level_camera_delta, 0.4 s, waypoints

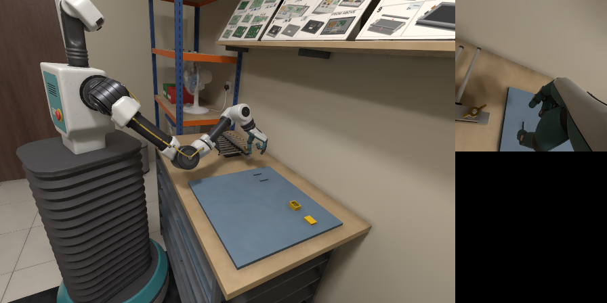R 179 427 940, -1 100 0, 99 1 11, 26, tips 15 18 124, 15 75 125, 6 43 74, -10 41 66, -21 40 60. Base. Camera 542, 4 42 91, 100 -9 0

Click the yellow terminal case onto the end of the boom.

R565521364500480500501t500500500i500500500m500500500r500500500l500500499 B500500500
